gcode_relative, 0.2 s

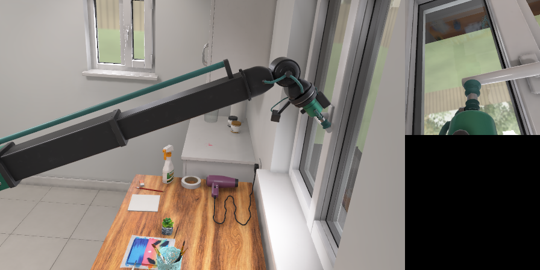R 149 -1133 1472, 0 -70 -71, 100 1 0, 40. Camera -721 -829 1780, 93 3 -38, 5 -100 5

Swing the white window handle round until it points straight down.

G91 G1 X-0.1 Y-5.8 Z-7.5
